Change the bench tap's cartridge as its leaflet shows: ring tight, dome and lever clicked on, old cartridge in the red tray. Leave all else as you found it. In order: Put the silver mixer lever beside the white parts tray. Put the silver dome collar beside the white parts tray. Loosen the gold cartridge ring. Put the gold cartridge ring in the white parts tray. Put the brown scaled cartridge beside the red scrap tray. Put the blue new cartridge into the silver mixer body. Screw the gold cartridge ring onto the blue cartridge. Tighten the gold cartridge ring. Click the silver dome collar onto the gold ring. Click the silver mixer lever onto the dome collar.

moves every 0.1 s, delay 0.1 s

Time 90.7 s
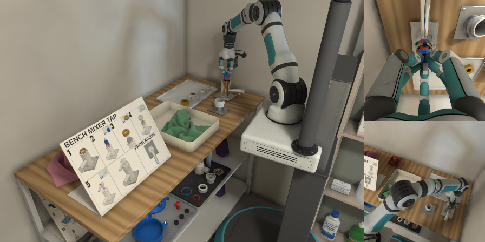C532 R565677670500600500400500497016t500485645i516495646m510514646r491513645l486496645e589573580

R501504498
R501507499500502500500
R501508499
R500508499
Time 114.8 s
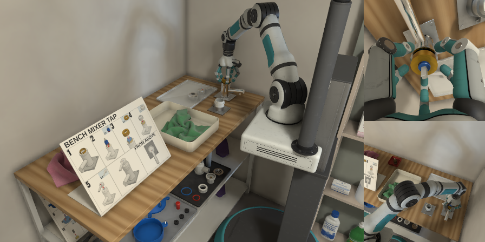C532 R565688670500600500403500525068t500458647i540487646m525534646r475534647l460487646e588577583

R501499499500452500500
R501499499500461500500t500504500i497501500m498498500r502497500l503501500
R500499499500474500500t500507500i494502500m496495500r504494500l506502500
R500499499500485500500t500510500i491503500m494492500r506492500l509503500
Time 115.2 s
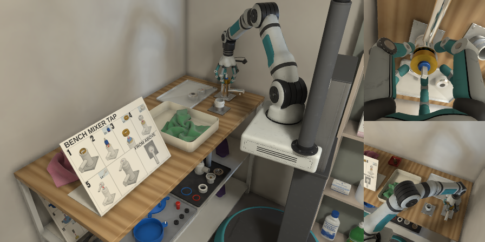C532 R565688670500600500409500459062t500462647i538488646m523532646r477532647l463488646e588577583

R500499499500492500500t500510500i490503500m494491500r507491500l511503500
R501498499501496500500t500505500i491503500m498496500r503496500l505501500
Rt500499500i496501500m497496500r503496500
R500499498t500507497i493502497m495493497r505492496l509503496
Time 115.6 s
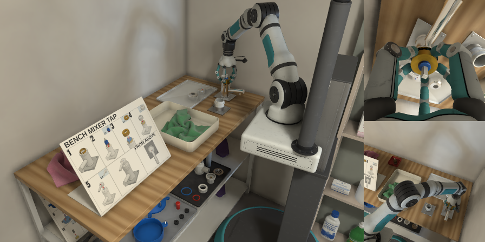C532 R565688670500600500412500452049t500467647i530491647m519526647r481526647l469490647e588577583

Rt500521490i477507487m484478487r516477486l527509486
Rt500532482i463512475m477468474r524467473l540513473
R500498499500504500500t500535478i459513469m475465468r527464467l544514467
R500498499500513500500t500534479m475465469r526464468l543513468
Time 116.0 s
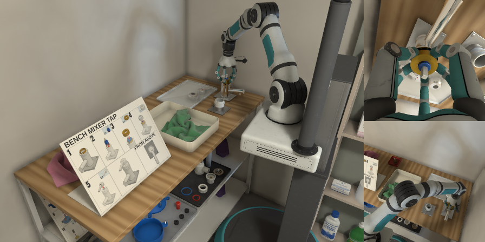C532 R565689670500600500411500454044t500470646i528491645m518524646r483525646l471492646e588577583

R500498499500525501500i460513471
R500498499500537501500r524463469l543510469
R500498499500546500500m473467470
R500498499500551500500
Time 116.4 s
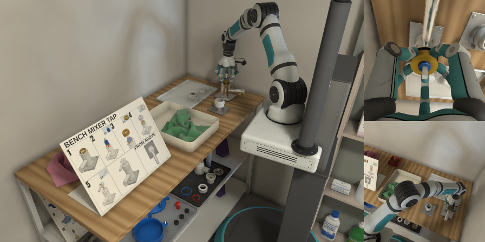C532 R565689670500600500400500502044t500470646i528490645m518523645r484525646l471492646e588577583

R500498499500553500500
R500498499500554500500
R500498500500554501500
R500498500500554501500
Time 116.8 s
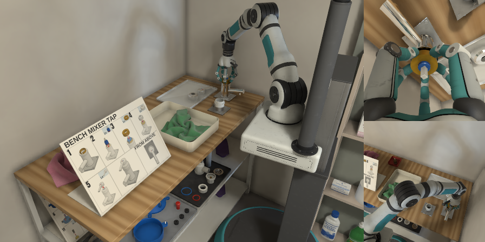C532 R565689670500600500431500572043t500470646i528491645m518523645r483525646l471492646e588577583

R501498500500554500500
R501498500500554500500r523463469l544509469
R501498500501554500500
R501498500501554500500
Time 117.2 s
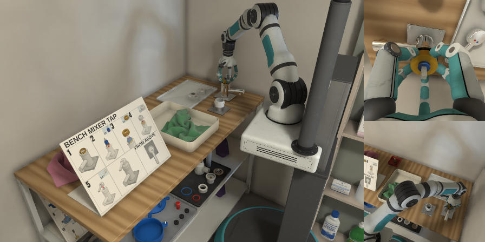C532 R565689670500600499493501600043t500470646i528491645m518523645r483524646l471491646e588578583

R501498500501554500500
R502498499500554500500
R502498499500554500500r526465469l542513468
R502498499501554500500
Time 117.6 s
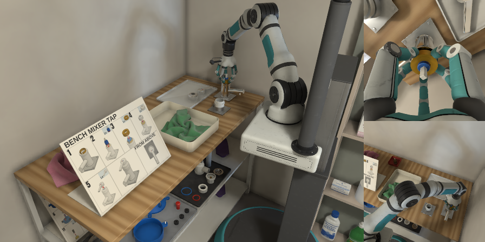C532 R565689670500600499573500568043t500470646i529494645m515525645r481522646l472488646e588578584

R502497499501554500500t500533480i459509471m477464470l542516468
R502498499501554500500
R502498499500554500500
R502498498500554500500
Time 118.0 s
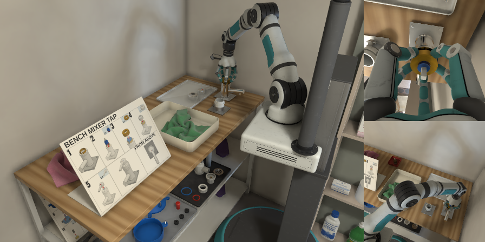C532 R565689670500600500600500495043t500470646i529493645m516525645r481523646l472489646e588577583

R502498498500554500500
R501498498500552499500t500528485i464507478m480469477r524471477l536514476
R501498498500549499500t500523488i470506483m484474483r520476483l530512482
R501498498500539500500t500512495i484502493m492487493r510487493l516506493
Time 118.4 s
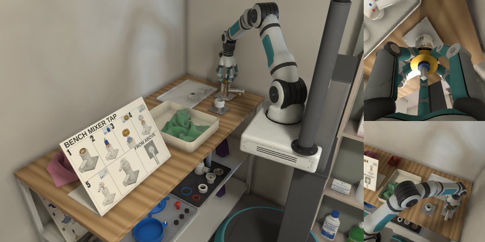C532 R565689670500600500569500428044t500469646i529492645m517524646r482524646l471490646e588577583

R502498498500526500500t500501500i500501500m499500500r500499500l501499500
R502498498500515500500t500499500i500501500m499500500r499499500l500499500
Ri500501500m499501500r499500500
Rt500500499i500501499m500500499l500500499
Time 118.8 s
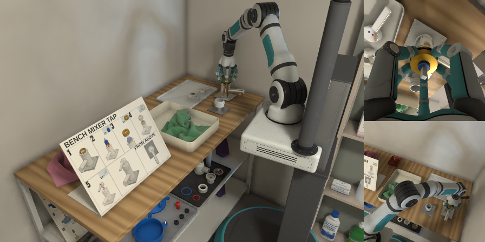C532 R565689670499600500548500412048t500467647i531492646m517526646r480525647l469488647e588577583

R501499499t500500499i501500499m500501499r500501499l500500499
Rt500496499i505499499m503505499r497505499l496499499
Rt500491500i509496501m507508501r495509500l491498500
Rt500491500i508496501r495509500l490498500
R500499499500494500500t500495500r497506500l494499500
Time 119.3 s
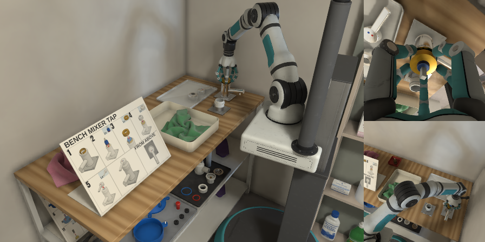C532 R566689670500600500548500412056t500463646i535491645m519530645r478528646l466487646e588577583

R500499499500485500500t500499500r499502500l498500500
R500499498500472500500i501499500
R500498498500461500500m501500500
R500498499500453500500
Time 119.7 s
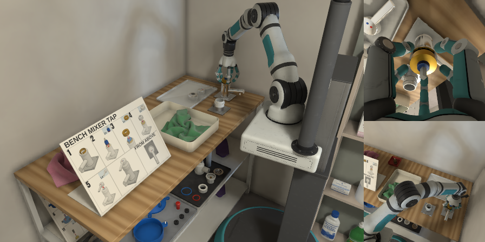C532 R565689670500600500572500430068t500458646i540488646m524534647r475534646l460486646e588577583

R500499499501449500500
R500499499501448500500
R500499499500448500500
R500499499500448500500
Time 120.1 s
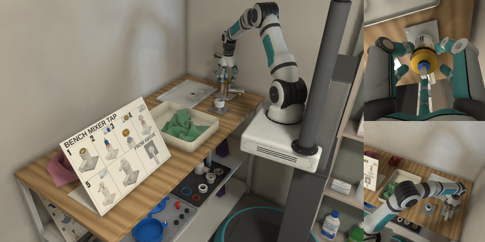C532 R565689670500600500600500497068t500458646i540487646m525534647r475534646l460487646e588577583

R500499499500448500500
R501498498500448500500
R501499498500448500500
R500499499500448500500
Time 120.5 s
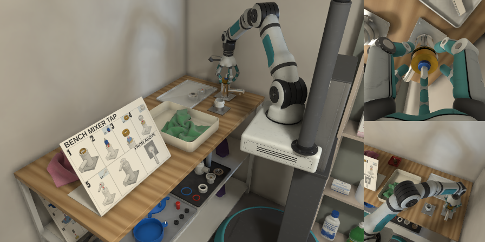C532 R565689670500600500580500560068t500458646i540487646m525534647r475534646l460487646e588577583

R500499499500447500500
R500499499500447500500
R501499499500448500500
R501499499500448500500
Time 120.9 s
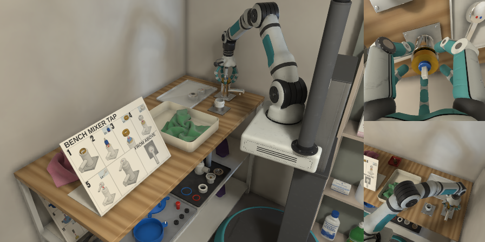C532 R565689670500600500505500600068t500458646i540487646m525534647r475534646l460487646e588577583

R500499499500448500500
R500499499500448500500
R500498499500448500500
R500498498500448500500
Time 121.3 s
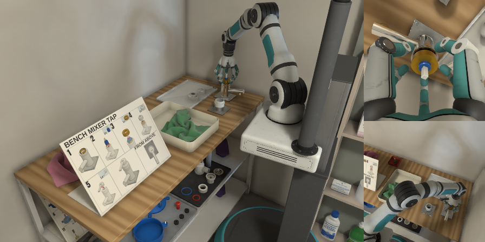C532 R565689670500600500435500576068t500458646i540487646m525534647r475534646l460487646e588577583

R500499498500447500500
R500499499500447500500
R500499499501448500500
R500499499501448500500
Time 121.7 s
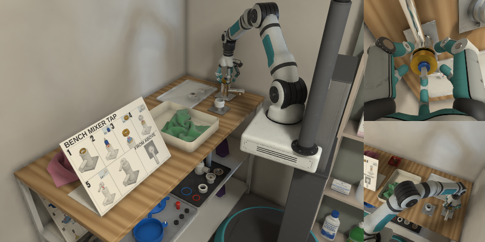C532 R565689670500600499402500518068t500458646i540487646m525534647r475534646l460487646e588577583

R501499499500448500500
R501499499500450500500
R500499499500453500500r500501500
R500498498500463500500t500503500i497501500m498497500r502498500l503501500
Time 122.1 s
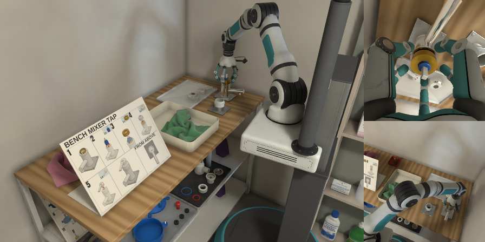C532 R565689670500600500421500438068t500458646i540487646m525534647r475534646l460487646e588577583

R500498498500476500500t500507500i493502500m496494500r504495500l507503500
R500499499501487500500t500510500i490503500m494491500r506492500l510503500
R500499499501493500500t500511500i489503500m493491500r507491500l511504500
R501499499500496500500t500501500i498500500m498497499r501498500l503501500
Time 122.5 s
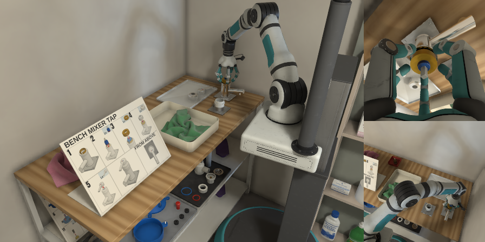C532 R565689670500600500445500416053t500466646i533490646m520528647r479529646l467489646e588577583

Rt500510496i485504494m491487493r509488494l515505494
Rt500522488i470509482m481474481r518475483l530510482
Rt500532481i459513470m475465470r525466471l542514469
R500498499500501500500l540513470
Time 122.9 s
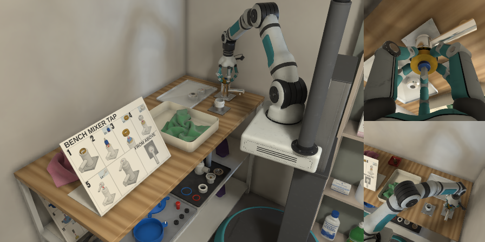C532 R565689670500600500447500415045t500469645i529490645m518524645r482525645l470490646e588577583

R500497498500507500500i462513472l540513471
R500497498500515500500r524468473
R500497498500527500500t500529483
R500497498500539500500
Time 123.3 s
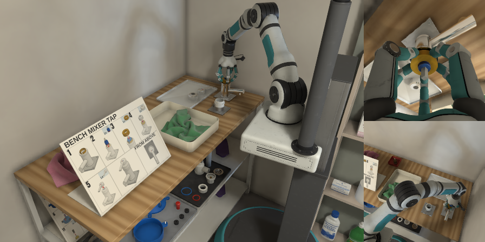C532 R565689670500600500435500424044t500470645i528491645m518523645r482524645l471491645e588577583

R500497498501547500500
R500497498501550500500
R500497499500551500500
R500497499500552500500
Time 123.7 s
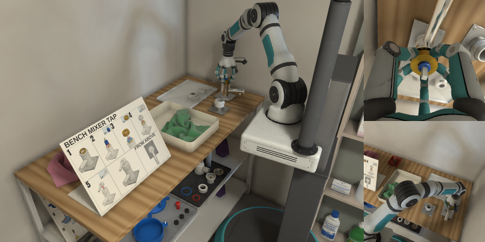C532 R565689670500600500402500483044t500470645i528491645m518523645r482524645l471491645e588577583

R500497499500552500500
R500497498500551500500m474468471l540512471
R501497498500551500500
R501497498500552500500
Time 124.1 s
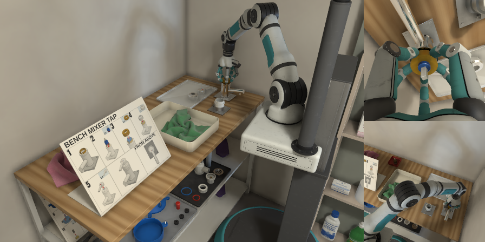C532 R565689670500600500412500547044t500470645i528491645m518524645r482524645l471491645e588577583

R501497499500552500500
R501497499500551500500
R501497498500551500500
R501497498500552500500
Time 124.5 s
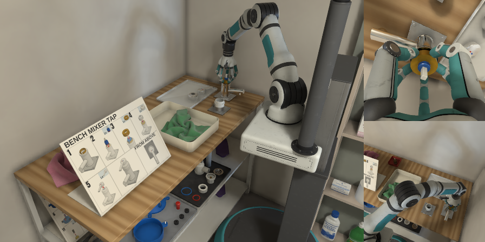C532 R565689670500600500477500597044t500470645i528491645m518524645r482524645l471490645e588577583

R501497498500552500500
R501497498500551500500
R501497498500551500500
R501497498500551500500
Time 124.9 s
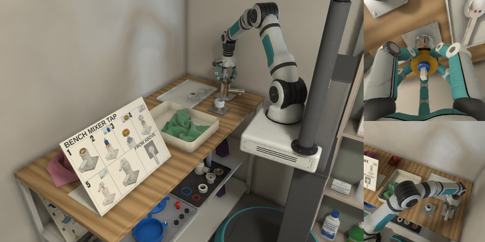C532 R565689670500600500550500587044t500470645i528491645m518524645r482524645l471490645e588577583

R501497498500552500500
R501497498500552500500
R501497498500548500500
R501497498500543500500
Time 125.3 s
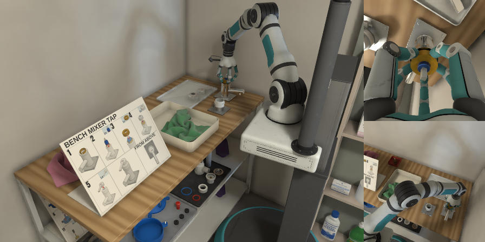C532 R565689670500600500596500529044t500470645i528491645m518524645r482524645l471490645e588577583

R500497498500538500500
R500497498500534500500
R500497498500531500500
R500497498500528500500
